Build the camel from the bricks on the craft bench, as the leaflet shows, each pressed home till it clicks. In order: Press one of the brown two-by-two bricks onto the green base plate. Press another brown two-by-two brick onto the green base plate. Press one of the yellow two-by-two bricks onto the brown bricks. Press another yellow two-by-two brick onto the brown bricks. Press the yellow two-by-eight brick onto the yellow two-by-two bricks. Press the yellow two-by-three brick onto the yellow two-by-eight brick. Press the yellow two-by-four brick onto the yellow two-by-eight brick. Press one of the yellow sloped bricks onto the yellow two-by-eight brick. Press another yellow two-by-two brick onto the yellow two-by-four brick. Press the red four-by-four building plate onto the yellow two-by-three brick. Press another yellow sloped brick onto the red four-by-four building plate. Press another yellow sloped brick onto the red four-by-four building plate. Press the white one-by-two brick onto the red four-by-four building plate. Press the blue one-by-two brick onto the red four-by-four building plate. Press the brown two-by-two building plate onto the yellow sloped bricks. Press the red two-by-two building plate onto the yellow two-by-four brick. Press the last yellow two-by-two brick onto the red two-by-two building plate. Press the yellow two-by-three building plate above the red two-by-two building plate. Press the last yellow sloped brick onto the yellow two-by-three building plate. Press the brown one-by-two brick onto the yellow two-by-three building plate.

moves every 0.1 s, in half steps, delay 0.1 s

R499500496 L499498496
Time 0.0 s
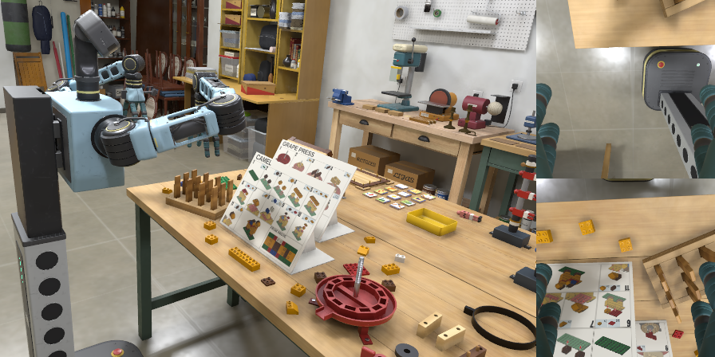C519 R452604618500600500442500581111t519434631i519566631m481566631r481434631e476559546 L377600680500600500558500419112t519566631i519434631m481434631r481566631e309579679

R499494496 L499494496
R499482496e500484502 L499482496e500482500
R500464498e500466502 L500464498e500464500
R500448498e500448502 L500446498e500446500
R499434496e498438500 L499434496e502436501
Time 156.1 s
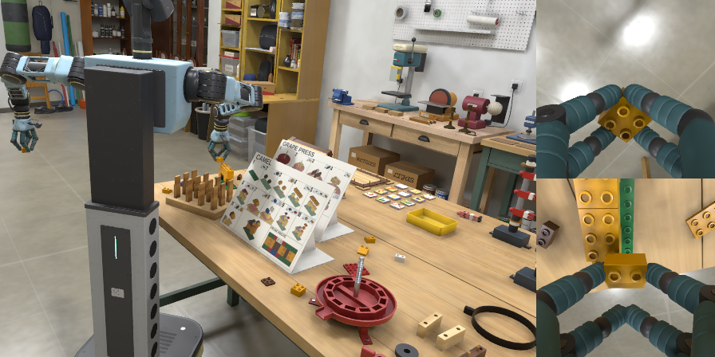C519 R452652758495599513408500461024t519480631i519521630m481505626r481495626e488570686 L243648726500600500474500403001t519506630i519489630m481485630r481514629e274556667

R520508530i496463479
R512514516i496463479
R507520504i496463479
R504522499i496463479
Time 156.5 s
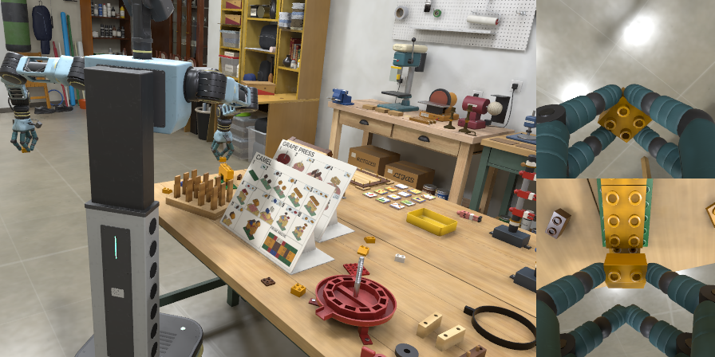C519 R455653763495599513408501461024t519480631i519521630m481505626r481495626e484572688 L243649726500600500474500403001t519506630i519489630m481485630r481514629e274556667

R501522498i496463479
R501520496i496463479
R501516496i496463479
R503512495i496463479
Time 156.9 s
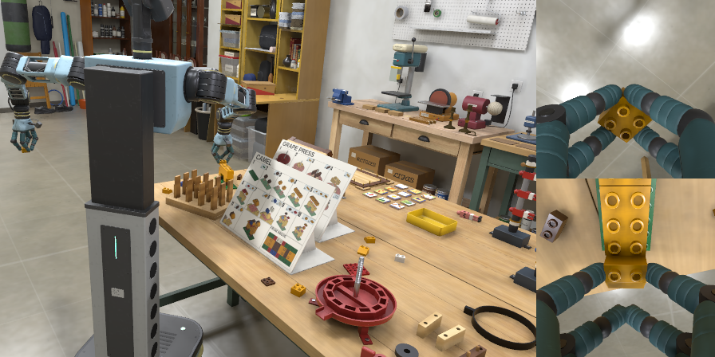C519 R455657763495599513408501461024t519480631i519521630m481505626r481495626e482574688 L243649726500600500474500403001t519506630i519489630m481485630r481514629e274556667

R503508495i496463479
R501508496i496463479
R501508498i496463479
R501510498i496463479 Lt499494497i501510495m501508497r501492496
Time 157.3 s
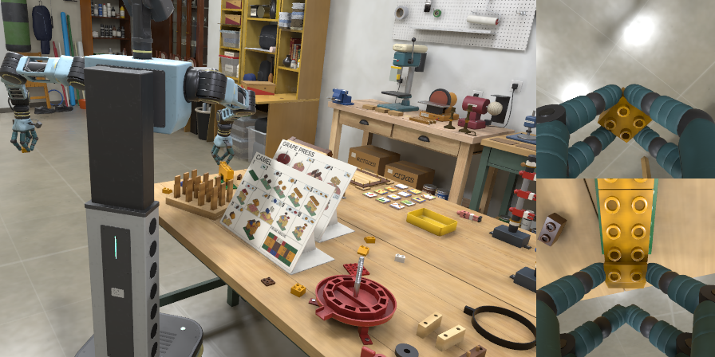C519 R455659762495599513408501461024t519480631i519521630m481505626r481495626e482575688 L243648726500600500474500403001t519506630i519489630m481485630r481514629e274556667

R501512498i496463479 Li501510495m501508497r501492496
R501516498i496463479 Li501510495m501508497r501492496
Ri495463479 Li501510496m501509497r501492497
Ri495463479 Li501510496m501509497r501492497
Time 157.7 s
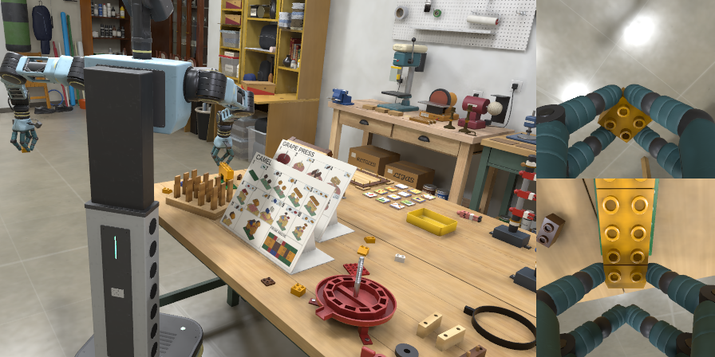C519 R455660762495599513408501461024t519480631i519521630m481505626r481495626e481576688 L243648726500600500474500403001t519506630i519490630m481485630r481514628e274556667

R501510498t500525489i495463478m500482488r500519488 Li501510496m501509497r501492497
Ri495463479 Li501510496m501509497r501492497
Ri495462478m500481488 Li501510496m501509497r501492497
Ri496462478r500520487 Li501510496m501509497r501492497
R501508498t500515495i497477491m500489494r500511494 Li501510495m501509497r501492497
R501504498t500501500i500498500m500499500r500501500 Li501510496m501509497r501492497
R501500498t500498500i500502500m500502500r500498500 Li501510496m501509497r501492497
R501498498t500496500i500504500m500504500r500496500 Li501510496m501509497r501492497
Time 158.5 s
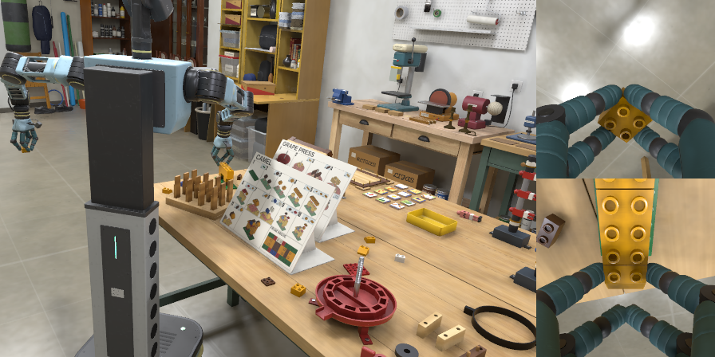C519 R455660762496599513408501461026t519479631i519521630m481506626r481494626e480576688 L243649726500600500474500403001t519506630i519490630m481485630r481514628e274556667

R501494498t500494500i500507500m500512502r500488502 Li501510496m501509497r501492497
R501484498t500493500i500508500m500515503r500485503 Li501510496m501509497r501492497
R504470493t500497500i500505501m500515504r500485504 Li501510496m501509497r501492497
R509448487i500500501m500511503r500489503e532466496 Li501510496m501509497r501492497
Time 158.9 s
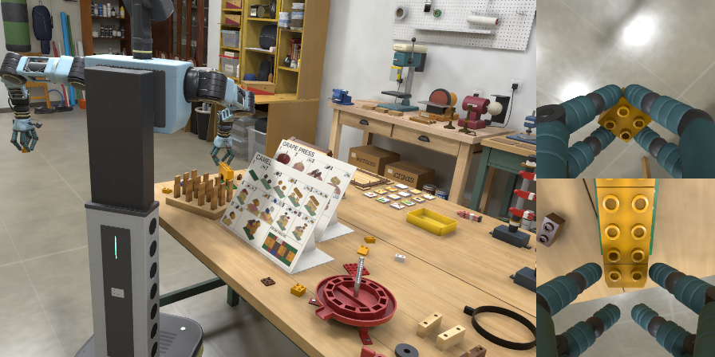C519 R455659763495599513408501461038t519473631i519527630m481515628r481485628e481575688 L243649726500600500474500403001t519506630i519489630m481485630r481514628e274556667

R524426472500508500500m500507502r500493502 Li501510496m501509497r501492497
R549406447498526499500i500498500m500504501 Li501510496m501509497r501492497
R572398423494546499500r500497501 Li501510496m501509497r501492497
R590394402492566500500m500502500 Li501510496m501509497r501492497
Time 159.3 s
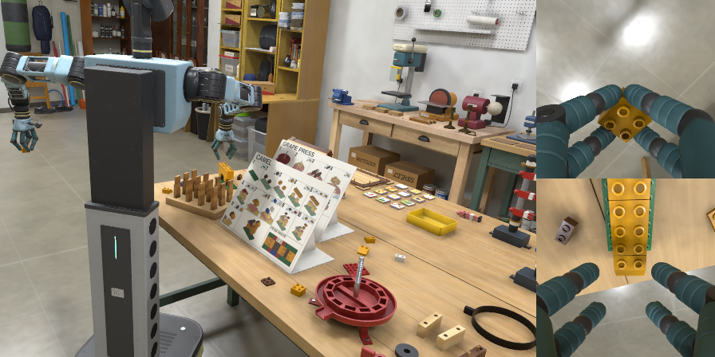C519 R458649759496599514406501465039t519472631i519528631m481526631r481474631e490569685 L243649726501600500474500403001t519506630i519489630m481485630r481514628e274555667

R600396392490582500500 Li501510496m501509497r501492497
R603396389488594501500e594442412 Li501510496m501509497r501492497
R603398389486600503500e584446404 Li501510496m501509497r501492497
R605400389487600505500 Li501510496m502509497r501492497
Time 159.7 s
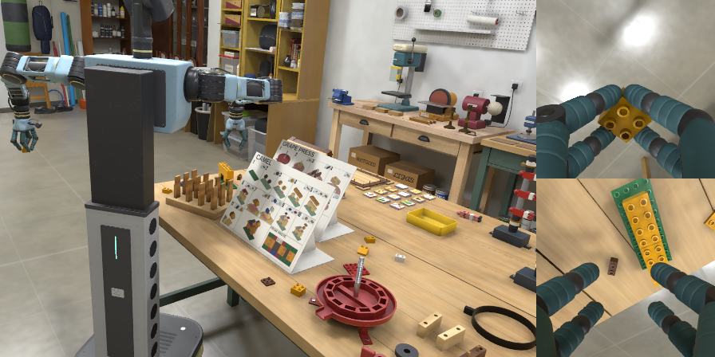C519 R473632744501599510400501505039t519472631i519527631m481527631r481473631e508559672 L243648726500600500474500403001t519506630i519490630m481485630r481514628e274555667

R606406384487596507500 Li501510496m502509497r501492497
R611414381489588507500 Li502510496m502509497r501492498
R608430384491574506500 Li502510496m502509497r501492498
R602456391493554504500 Li502510496m502509497r501492497
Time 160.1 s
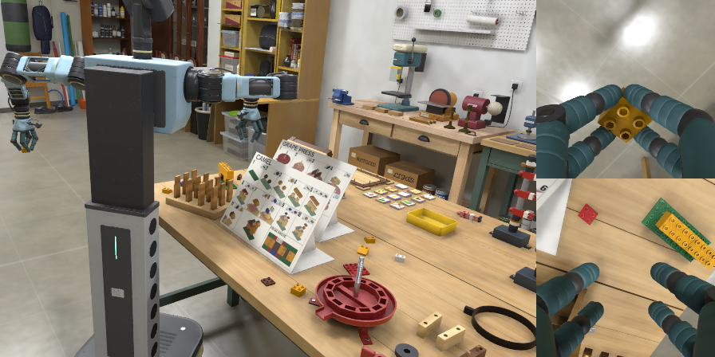C519 R490617726502600504416499555039t519472631i519527631m481528631r481473631e520553654 L243649726501600500474500403000t519506630i519490630m481485630r481514628e274556667

R581482411494534501500 Li502510496m502509497r502492497
R557502439 Li502510496m502509497r502492497
R532510463 Li502510496m502509497r502492497
R516510482498502500500 Li502510496m502509497r502492497
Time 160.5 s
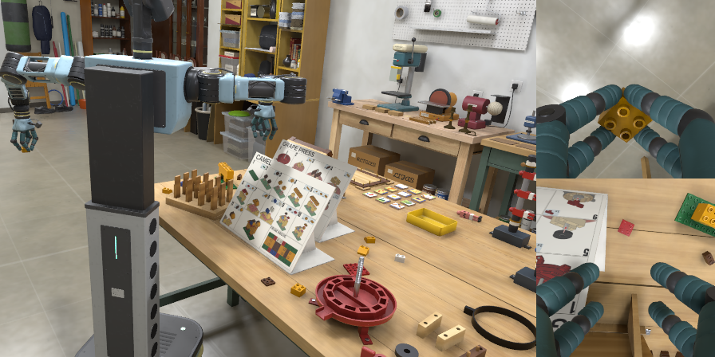C519 R504612711500600501432499573039t519472631i519527631m481528631r481473631e525553637 L243648726500600500474500403000t519506630i519490630m481485630r481514629e274556667

Li502510496m502509497r502492497
Li502510496m502509497r502492497
Li502510496m502509497r502492497
Li502510496m502509497r502492497
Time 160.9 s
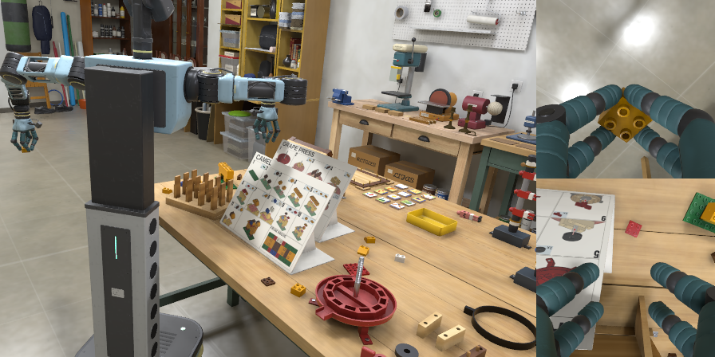C519 R505613709500600501433500574039t519472631i519527631m481528631r481473631e525553635 L243648726500600500474500403000t519506630i519490630m481485630r481514629e274556667

Li502510496m502509497r502492497
Li502510496m502510497r502492497 B498496493
Li502510496m502510497r502492497 B493488480
Li502510496m502509497r502492497 B488479464
Li502510496m502509497r502491497 B483472451
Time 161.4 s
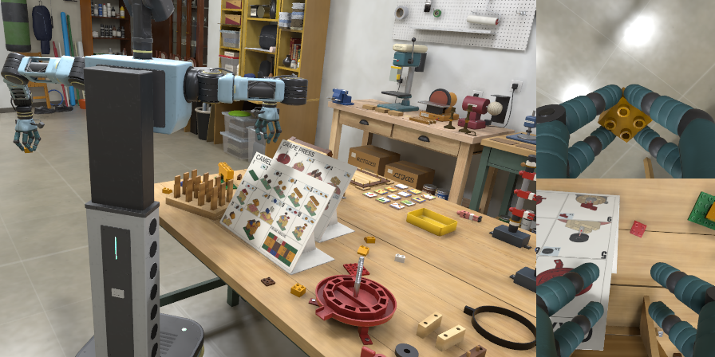C519 R508613705501600500434500576039t519472631i519527631m481528631r481473631e527553630 L247649729501600500472500404000t519506630i519490630m481485630r481514629e277556668

Li502510496m502509496r502491496 B479466440
Lt499495498i502510496m502509496r502491496 B476462432
Li502510496m502510496r502491496 B475460428
Li502510496m502509497r502492497 B475461429
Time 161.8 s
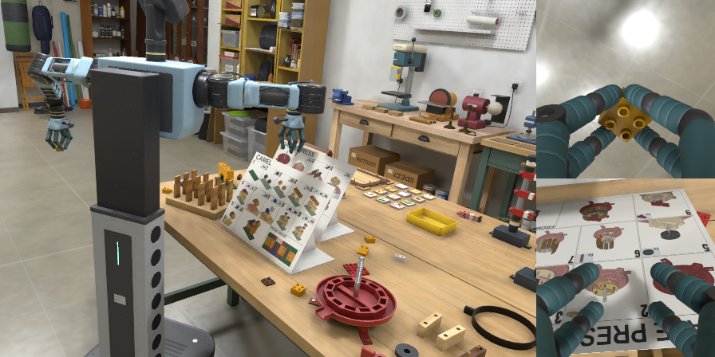C519 R534614672500600500448500586039t519472631i519527631m481528631r481473631e538553595 L280648741500600500456500410000t519506630i519490630m481485630r481514629e298555676

Li502510496m502509497r502492497 B476463433
Li502510496m502509497r502492497 B478466440
Li502510496m502509497r502492497 B482472450
Li502510496m502509497r502492497 B488480463
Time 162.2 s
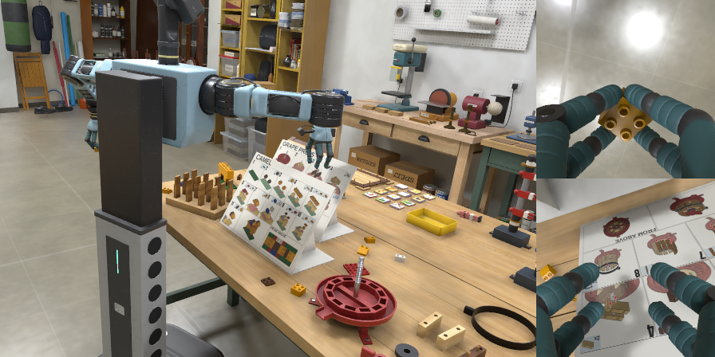C519 R554613629500600501467500594039t519472631i519527631m481528631r481473631e543553554 L320648747500600500439500421001t519506630i519490630m481485630r481514629e325556681

Li502510496m502510497r502491497 B493488478
Li502510496m502510497r502491497
Li502510496m502509497r502491497
Li502510496m502509496r502491496
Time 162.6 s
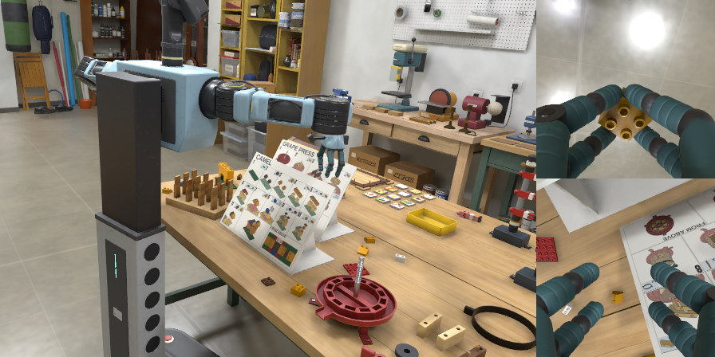C519 R560614612500600501474499597039t519472631i519527631m481528631r481473631e543553538 L335648748500600500433500426000t519507630i519490630m481485630r481515629e335556682

Li502509496m502509496r502491496
Li502509496m502509496r502491496
Li502509496m502509497r502491497
Li502509496m502509497r502491497
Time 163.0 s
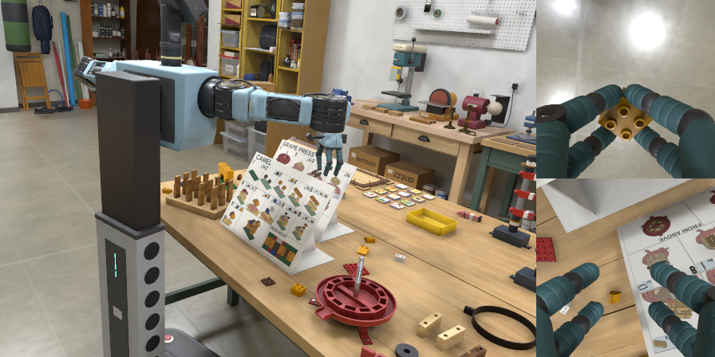C519 R559613614500600500474500596039t519472631i519527631m481528631r481473631e543553538 L334649748500600500433500426000t519507630i519490630m481485630r481515629e334556681

Li502509496m502509497r502491497
Li502509496m502509497r502491496
Li502509496m502509497r502491496
Li502509496m502509497r502491496
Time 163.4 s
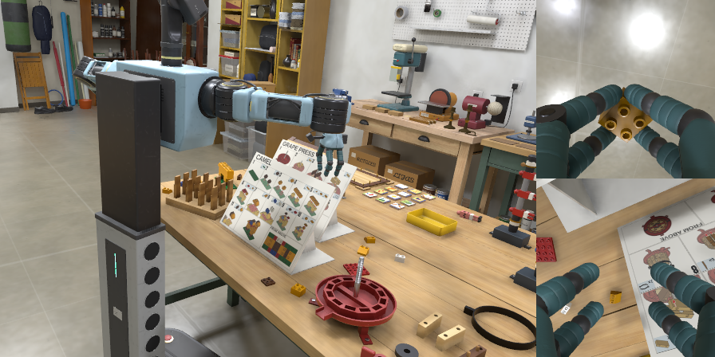C519 R559613614500600500474500596039t519472631i519527631m481528631r481473631e543553538 L334648748500600500433500426000t519507630i519490630m481485630r481515629e335556681

Li502509496m502510497r502491497
Li502509496m502510497r502491497
Rt500503500i500497500m500497500r500504500 Li502509496m502510496r502491496
R501494496t500511500i500489500m500489500r500506500 L508492498i502509496m502509496r502491496
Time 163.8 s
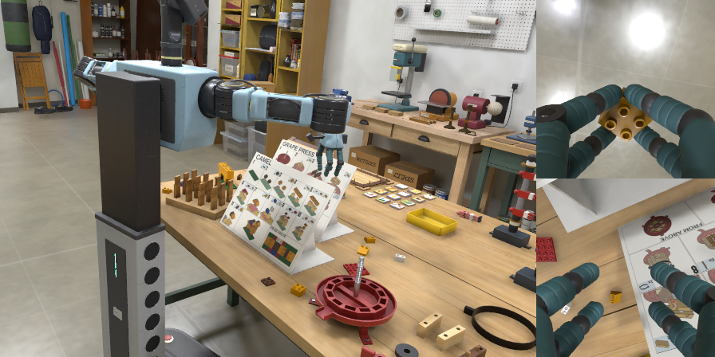C519 R559613613500600500474500596039t519472631i519527631m481528631r481473631e543553538 L334648748500600500433500426000t519507630i519490630m481485630r481515629e335556681

R502488491 L518486496i502509496m502509496r502491496
R511484477t500505500i500495500m500496500r500506500 L550480492i502509496m502509496r502491496
R520482462t500503500i500496500m500496500r500506500 L586480488i502509496m502509497r502491497
R534482445t500503499i500495498m500495499r500506498 L624480485500496500500i502509496m502509497r502491497
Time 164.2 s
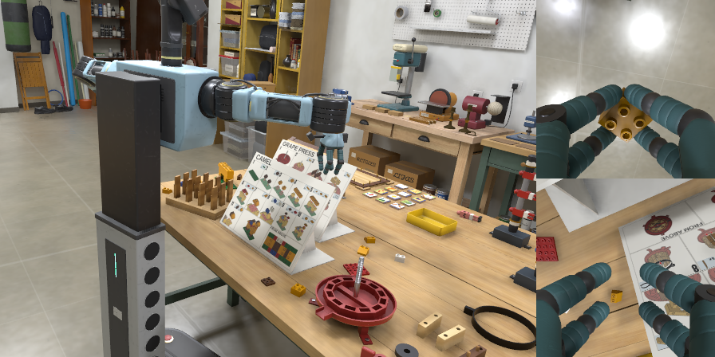C519 R560612612500600500474500596020t519482631i519518631m481519631r481478631e543553537 L336647748500600500433500426000t519507630i519490630m481485630r481515629e334555681

R547482431t500502500i500498500m500498500r500503500 L648484483500492500500i502509496m502509497r502491497
R562486417t500505499i500493498m500494498r500508498 L664488481500490500500i502509496m502509497r502491496
R573492409t500500501i500501501m500501501r500500501 L670492480500488500500i502509496m502509497r502491496
R576502404 L672494479500486500500i502509496m502509496r502491496
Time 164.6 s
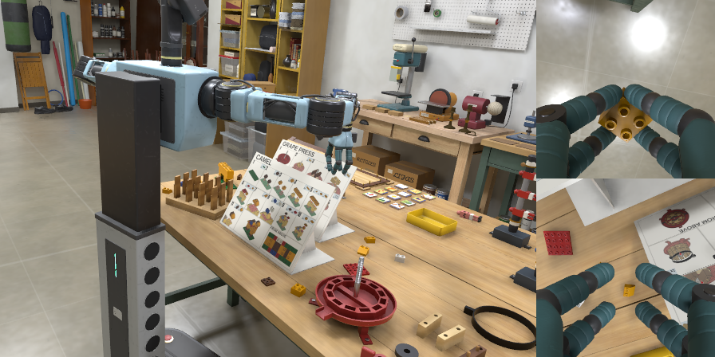C519 R566609603500600501474499596014t519484631i519515630m481516630r481484631e539553531 L358645746500600500436500423000t519507630i519490630m481485630r481515629e335555682

R573512400m500502501r500497501 L672496479501484498500i502509496m502510496r502491496
R562528399 L672498479501484498500t498494497i502510495m502511496r502490496
R548542400 L670498480500482498500t498492497i502512494m502512495r502488495
R529556405 L672500479500482500500t498491496i502514493m502514494r502486494e580538553
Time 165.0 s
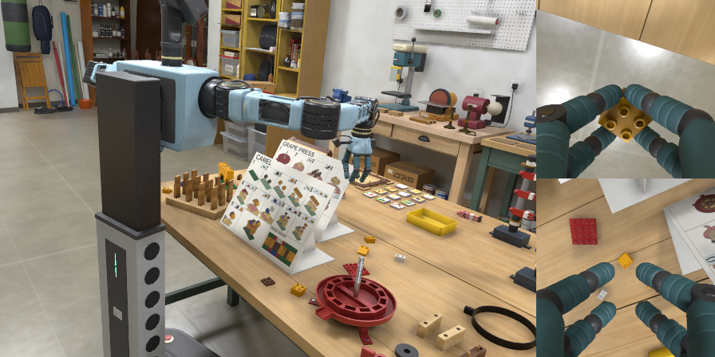C519 R578611588500600501473499596016t519484631i519516631m481516631r481484631e535554524 L386644743500600500442500419000t519507630i519490630m481485630r481515628e341560688

R512570411498502499500 L670500482500482500500i502515493m502515494r502485494
R497584420 L670500482502482500500i502515493m502515494r502485494
R487596429e473508474 L670502482502484500500t499491496i502515493m502515494r502485494
R482606443500500500500 L670504480501484498500i502515493m502515493r502486493
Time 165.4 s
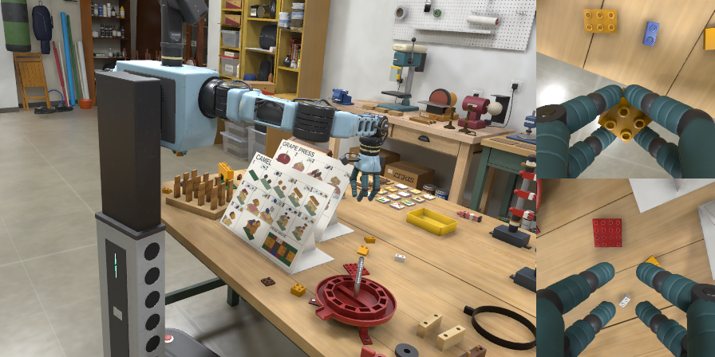C519 R582621573500600500474500597016t519484631i519516631m481516631r481483631e530554517 L413644740499600500450499413000t519506630i519490630m481485630r481514628e355566696

R482612457 L672504479500486498500i502515493m502515493r502486493e635532530
R482614469e508506508 L670506480500486498500i502515493m502515494r502486493e645526521
R484612477 L670508480500488500500i502515493m502515494r502486494e654522508
R488604484 L658512483502492500500i502515493m502515494r502486494e649520495
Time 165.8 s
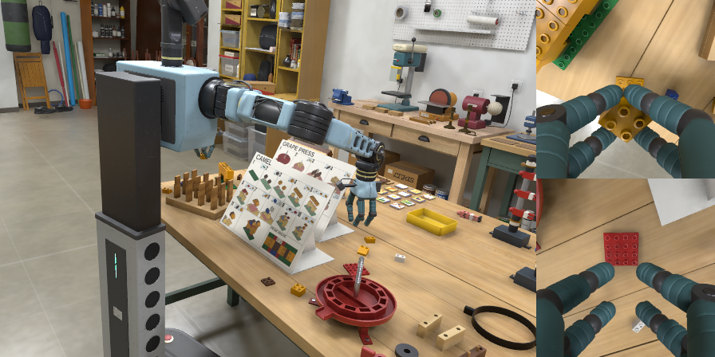C519 R579639565500600500474500597016t519484631i519516631m481516631r481483631e529555516 L441645737500600499458499409000t519506630i519490630m481485629r481514628e376572702

R491594488 L638516483i502515493m502515494r502486494e640518485
R492580492 L602518488i502515493m502515494r502486494e608514480
R493566496 L564520491i502515493m502515494r502486494e576512482
R495542497 L532516495501500498500i502515493m502515494r502486494
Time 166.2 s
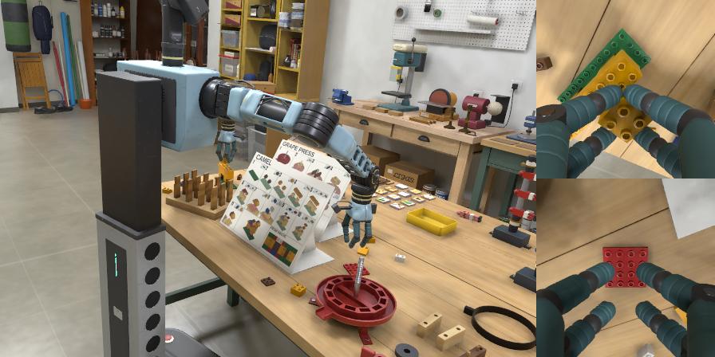C519 R578656563500600500474500597016t519484631i519516631m481516631r481483631e532557520 L465648735499600499462499408000t519506630i519490630m481485630r481514628e399575700

R496522499 L510510498t498492497i502513494m502513495r502487495
Lt499495498i502509497m502509497r502491497
Li502509497m502509497r502491497
Li502509496m502509496r502491496
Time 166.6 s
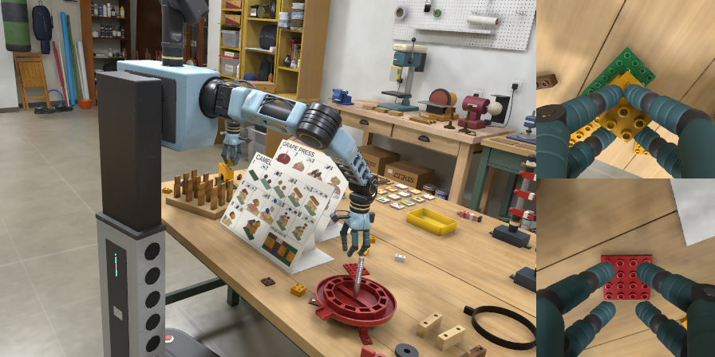C519 R578661563500600500474500597016t519484631i519516631m481516631r481483631e534557523 L469650734500600500462500408000t519506630i519490630m481485630r481514629e403576699

Li502509495m502510496r502491496
Li502510495m502510496r502491496
Li502509495m502509496r502491496
R494496501 L494500501i502509496m502509496r502491496
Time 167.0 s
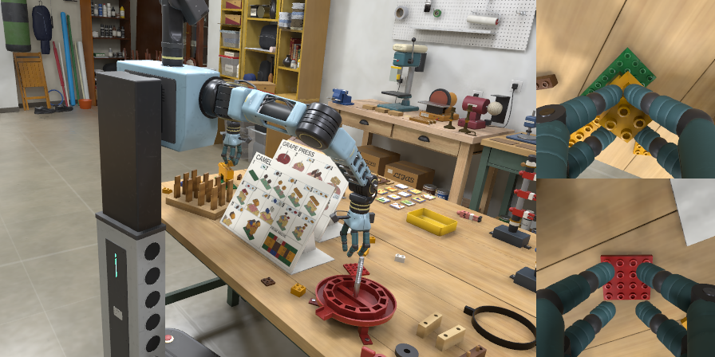C519 R578662563500600500474500597016t519484631i519516631m481516631r481483631e534558523 L469650734500600500462500408000t519506630i519490630m481485630r481515628e403576699

Li502509496m502509496r502491496
Li502509496m502509496r502491496
Li502509496m502509497r502491496
Li502509496m502509497r502491497
R498498500 Li502509496m502509497r502491497
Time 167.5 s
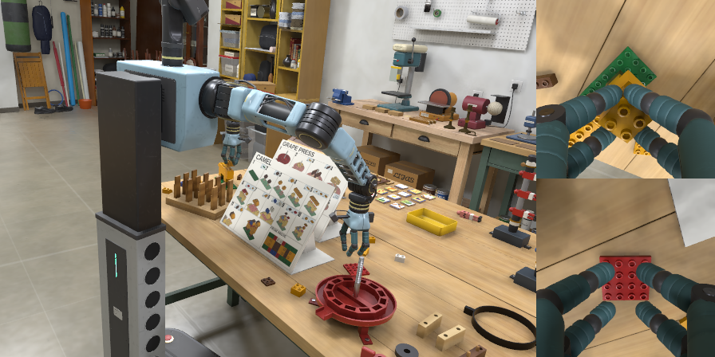C519 R578661563500600500474500597016t519484631i519516631m481516631r481483631e534557522 L469650734500600500462500408000t519506630i519490630m481485629r481514628e403576699

Li502509496m502510497r502491497
R498504500 L496498499500502500500i502509496m502510497r502491496
R500524502 L493502498499510496500i502509496m502509497r502491496
R502546501 L490504494499516496500i502509496m502509496r502491496
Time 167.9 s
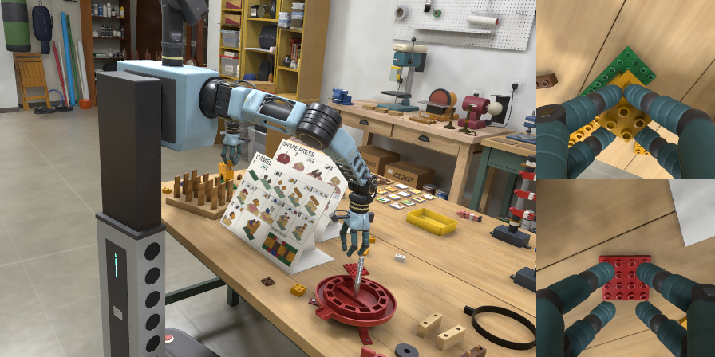C519 R578662563500600500474500597016t519484631i519516631m481516631r481483631e534557523 L469650734500600500461500408000t519506630i519490630m481485630r481515628e403576699

R502558501 L491510496499514496500i502509496m502510496r502491496
R502558501 L493512498i502509496m502510496r502491496
R502550500 L496516499500504498500i502509496m502509497r502491497
R500540500 L498516499i502509496m502509497r502491497
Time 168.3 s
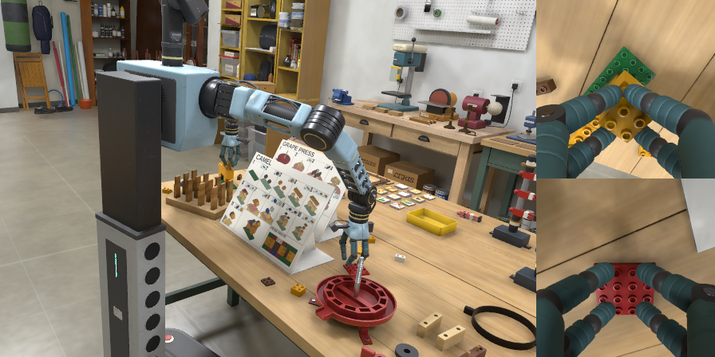C519 R579671564500600500474500597016t519484631i519516631m481516631r481483631e538560528 L468652734502600500455500411000t519506630i519490630m481485630r481515628e401577699

R498528500 L498514499i502509496m502509497r502491497
R496518499 L496510499i502509496m502509496r502491496
L496508499i502509496m502509496r502491496
L498508499i502509496m502509496r502491496
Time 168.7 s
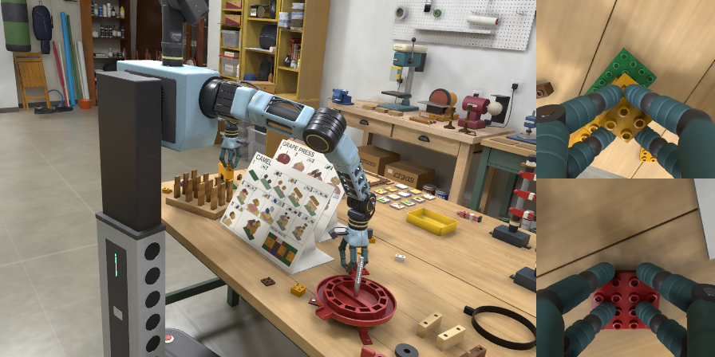C519 R579676564500600500474500597016t519484631i519516631m481516631r481484631e540562532 L468654734502600499454500411000t519506630i519490630m481485629r481515628e402578699

R498502499 L498510499t498494497i502509496m502509497r502491496
L498512499i502510496m502510497r502491496
Rm500501501 L498516499i502510496m502510497r502491497
L498520499t499493497i502512495m502512496r502489496
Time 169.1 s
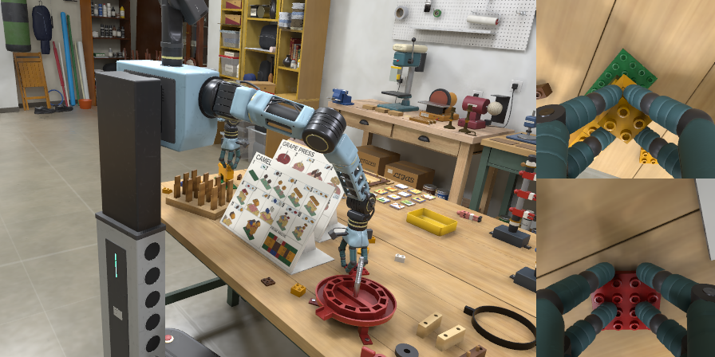C519 R579676564500600500474500597016t519484631i519516631m481516631r481485631e540562533 L468655734502600500454501411000t519506630i519490630m481485629r481514628e402578698

Lt499492496i502514494m502515495r502487495
Rm500502501r500498501 Lt499491496i502515493m502516494r502486494
Rr500497501 Li502515493m502515494r502486494
Li502515493m502515494r502486494
Li502515493m502515494r502486494
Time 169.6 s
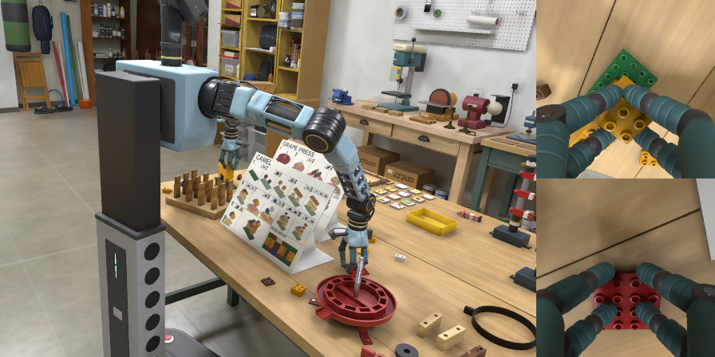C519 R579676564500600501474500597016t519484631i519516631m481516631r481485631e540562533 L468656734502600500454501411000t519505630i519490629m481485629r481514628e403579698

Rt500503500i500497500m500499500r500500501 Lt499492496i502513494m502514495r502487495
Rt500506499i500495500m500495500r500504500 L498508500t499497499i501506498m501506498r501494498
Rt500506500i500495500 L498502499t500501500i500499500m500499500r500501500
Rt500506500i500495500m500495500r500505500 L498500499t500503500i500497500m500497500r500503500
Rt500505500i500495500m500495500r500505500 Lt500504500i500496500m500496500r500504500
Rt500506500i500495500m500495500r500505500 L498498499t499519501i500486501m500486501r500515502
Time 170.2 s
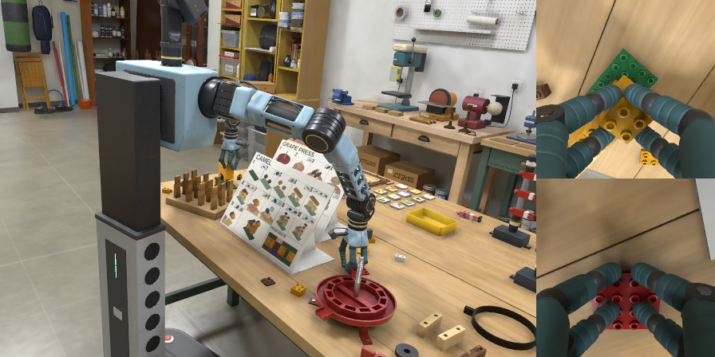C519 R579676564500600500474500597005t519490631i519511631m481514631r481487631e540562533 L468656734502600500454501411002t519507630i519489630m481484629r481516628e403579698

Ri500495500m500494500r500506500 Lt499527500i500479500m500477501r500524502
Ri500495500m500494500r500506500 L498492500t499521500i500484501m500474501r500517502
Rm500493499r500507499 L498486500t500509500i500491500m500478500r500506501
R498498499t500503499i500497499m500496498r500504498 L496474499t500500501m500498501r500496501
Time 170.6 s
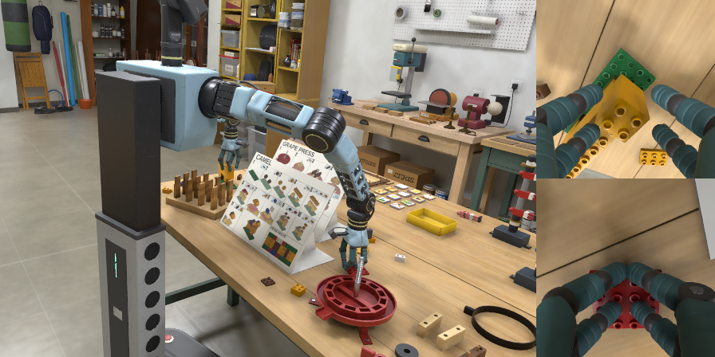C519 R579675564501600500474500597000t519494632i519508632m481512632r481489632e540562532 L468656734502600499454501411042t518531630i519472630m481466630r481534630e402579698

R498492499t500505497i500493496m500492496r500508496 L490464494m500509501
R498460500t500506498 L476460487500494500500m500512501
R498420500i500493497m500492497r500508497 L458460481500484502500r500499500
R497378503 L438462474500472502500e430480517
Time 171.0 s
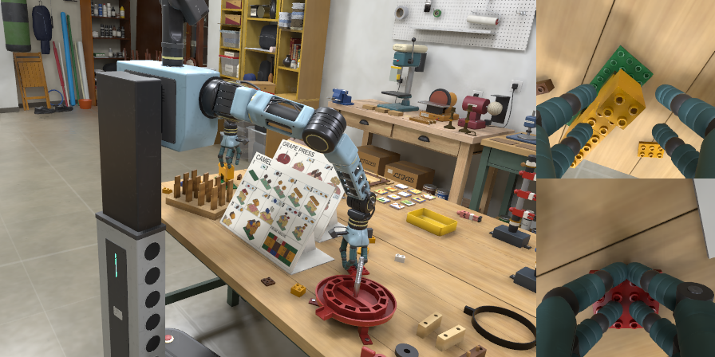C519 R579674564500600500474500597000t519495631i519507632m481511632r481490632e539561531 L467651733502600500455501411045t519531631i519469631m481465631r481531631e399577700

R495348505 L424466467501460504500e419478513
R496330509t500504498i500493497 L417476462501448504500
R499324513 L415486463499440506500
R500322518500502500500 L415494463498434507500
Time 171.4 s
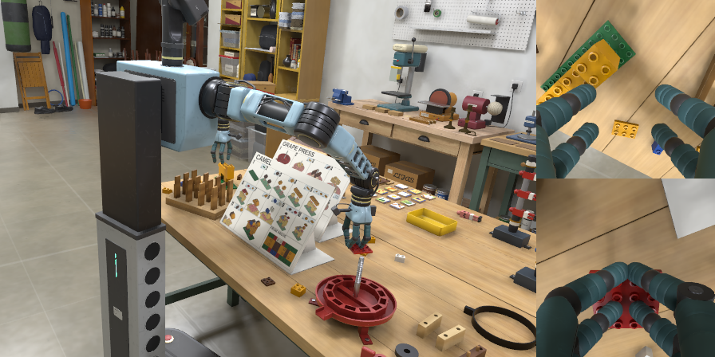C519 R579653565500600500474500597000t519496632i519508632m481511632r481490632e532556519 L457645729501600501473501404045t519531631i519469631m481469631r481531631e386574702

R502320524498504500500t500503498i500494497 L417500464498430507500
R499324539498508500500 L422504465498430507500
R495330557498512500500 L424506467498430507500
R487354585500516502500 L427506468498430507500
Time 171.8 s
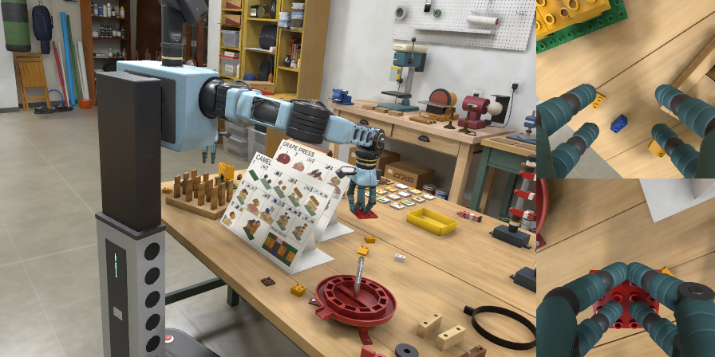C519 R579625569501600500476500597000t519495631i519507631m481511632r481490632e527554514 L444645723497600500510501401045t519531631i519469631m481469631r481531631e373573701

R478382614500520502500 L427508468496430507500
R463422638500522502500t500503498 L427510470496430507500
R446454655500524500500i500495497 L427512468496430507500
R427480659500524500500 L425514469496430507500
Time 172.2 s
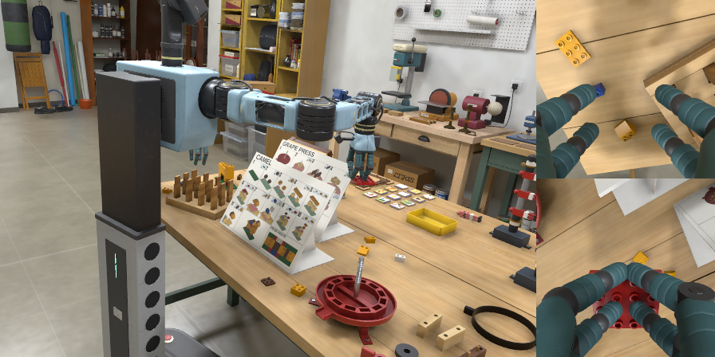C519 R577604584500600500486500599000t519495631i519507631m481511632r481490632e533553521 L432646718494600497547500412045t519531631i519469631m481469631r481531631e364572699

R411492659500524500500t500503499e553492600 L420518466495430505500e463492484
R397496654502522500500 L415522465495430505500e441476475
R389496648502522500500t500502499i500496498 L413526461495430503500
R385498645502518500500 L417532464494440501500
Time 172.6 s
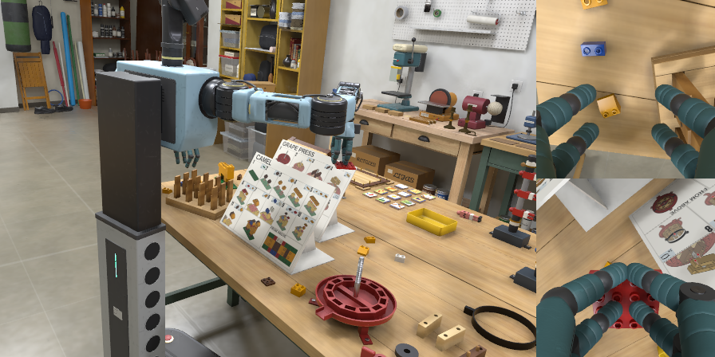C519 R565602610500600499499501600000t519495631i519507631m481511632r481490632e542552537 L420649713493599492577501436045t519531631i519469631m481469631r481531631e354569695

R382500643502516501500 L429538468494454501500
R380500644502510501500 L444542474496470501500
R382500643e504490645 L458542481498480500500
R384504643 L472536488498488500500
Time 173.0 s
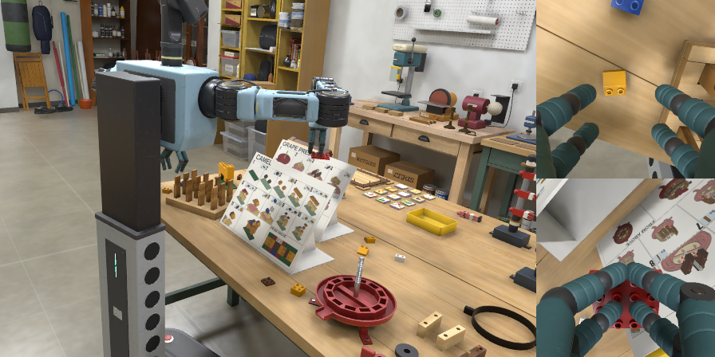C519 R547602633500600499509501600000t519495631i519508631m481511632r481490632e547551557 L408655707495599488592500461045t519531631i519469631m481469631r481531631e346566691

R390510641 L482532492
R405526626 L490522494
R426546604
R451556571
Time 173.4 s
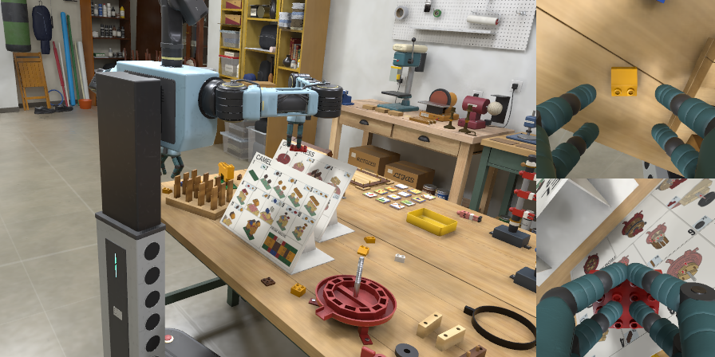C519 R529603656500600499509501600000t519495631i519508631m481511632r481490632e545550581 L404660706495599486594500466045t519531631i519469631m481469631r481531631e345567690

R472556539
R487542515
R497524503t500502499
hold
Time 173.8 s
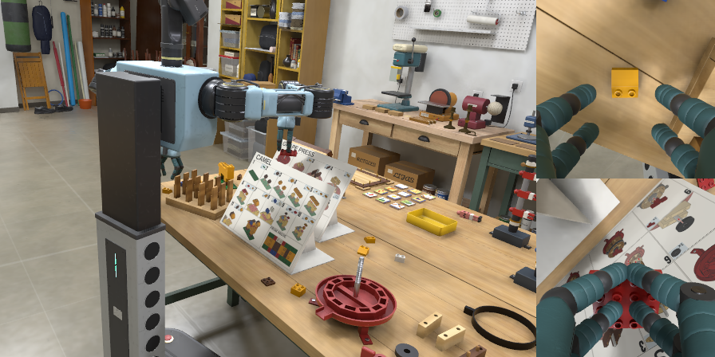C519 R523612666500600499509501600000t519495631i519508631m481511632r481490632e541554591 L404661706495599486594500466045t519531631i519469631m481469631r481531631e345567690

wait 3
Ri500497498
hold
R502500493 L503498495
Rt500501499
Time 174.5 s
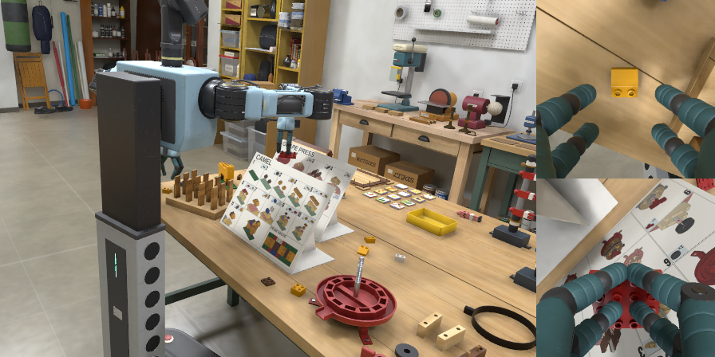C519 R523613666500600500509500600000t519495630i519508630m481511632r481490632e541555591 L404661706495599486594500466045t519531631i519469631m481469631r481531631e345567690

R502500493i500496499
L501498498
hold
hold
